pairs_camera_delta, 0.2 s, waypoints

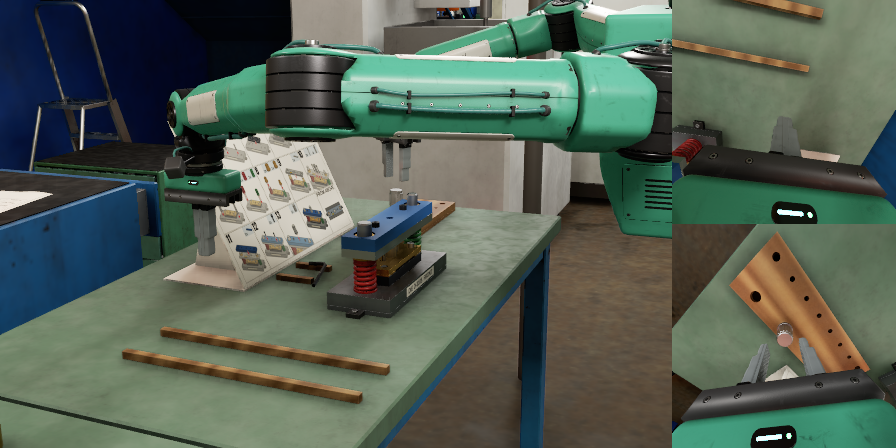R 130 -110 1936, 2 96 27, 57 22 -80, 44. L -199 35 1379, 2 97 26, -90 -9 43, 0. Base. Camera 513, -3 -96 -26

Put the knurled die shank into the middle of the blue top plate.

R: position x=+0 y=+1 z=+0 rotation rx=-0.1 ry=+0.0 rz=-0.1 | L: position x=+0 y=+0 z=+0 grip=+1 | base forward=+0 left=+0 turn_left=+0.0
